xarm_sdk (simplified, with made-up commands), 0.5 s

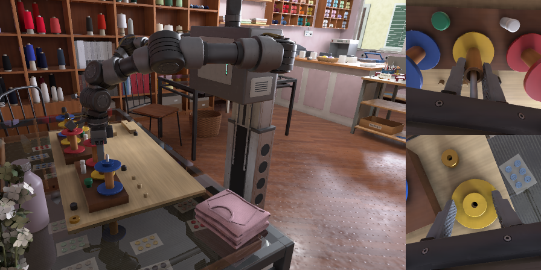R 525 -601 43, 44 -13 -89, -29 -96 0, 56. L 598 -22 113, 0 0 -100, -31 -95 0, 26. Base. Camera 855 878 548, -57 -74 -36, -80 60 4
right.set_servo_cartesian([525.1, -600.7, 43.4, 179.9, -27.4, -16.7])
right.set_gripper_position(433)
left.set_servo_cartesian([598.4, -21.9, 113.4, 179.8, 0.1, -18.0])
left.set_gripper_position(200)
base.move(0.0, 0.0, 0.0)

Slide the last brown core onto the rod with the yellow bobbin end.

right.set_servo_cartesian([525.2, -601.1, 41.4, 179.9, -27.6, -16.7])
right.set_gripper_position(124)
left.set_servo_cartesian([598.0, -20.9, 113.2, 179.9, 0.0, -18.0])
left.set_gripper_position(316)
